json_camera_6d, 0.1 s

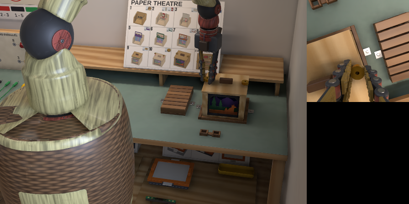R 208 -98 1604, 5 85 52, -86 -24 46, 23. Base. Camera 1708, -5 -85 -52
{"arm": {"position": [0.208, -0.098, 1.604], "rotation": [-0.516, 0.468, -0.717, -0.855, -0.237, 0.461], "gripper": 0.023}, "base": [0.000, 0.000, 0.000]}

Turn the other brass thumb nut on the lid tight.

{"arm": {"position": [0.210, -0.099, 1.603], "rotation": [-0.511, 0.471, -0.719, -0.858, -0.228, 0.460], "gripper": 0.034}, "base": [0.000, 0.000, 0.000]}
